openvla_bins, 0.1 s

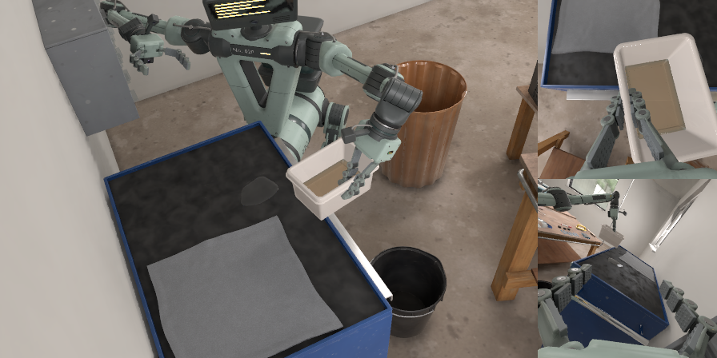R -277 -303 1469, 56 61 -56, -80 23 -56, 116. L 170 25 1161, -36 76 54, -59 -63 51, 8. Camera 1947, -11 -68 -72

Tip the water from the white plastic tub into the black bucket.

128 128 128 128 128 128 255 146 132 131 128 127 127 0
